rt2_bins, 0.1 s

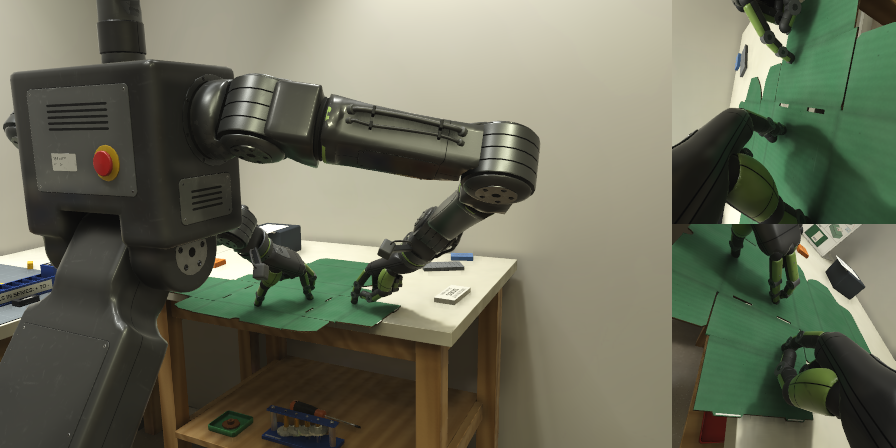R 404 -228 805, 6 14 -99, 39 91 15, 0, tips 33 78 94, 29 108 122, 5 41 64, -10 38 59, -22 38 55. L 368 -27 816, 33 35 -88, -78 62 -5, 94, tips 12 8 124, 24 -102 126, 6 -101 126, -10 -40 66, -21 -39 60. Base. Camera -601 -675 1184, 87 47 -18, 47 -88 -3

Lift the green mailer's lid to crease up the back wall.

0 141 122 132 137 125 128 255 128 128 128 127 129 128 128 128 128 128 128 128 128 128 128 128 128 128 128 128 128 2 128 128 128 128 128 127 128 128 128 128 128 128 128 128 128 128 128 128
